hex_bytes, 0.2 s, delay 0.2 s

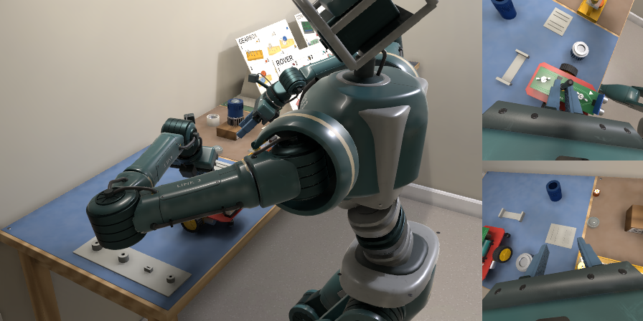R 2 608 1357, -67 74 8, 11 -1 99, 56. L -102 614 1088, 15 81 56, 96 0 -27, 10. Base. Camera 745, 0 47 88, 100 0 0

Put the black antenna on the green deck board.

8008008008008008007E27E281582E800800800FFF800800800
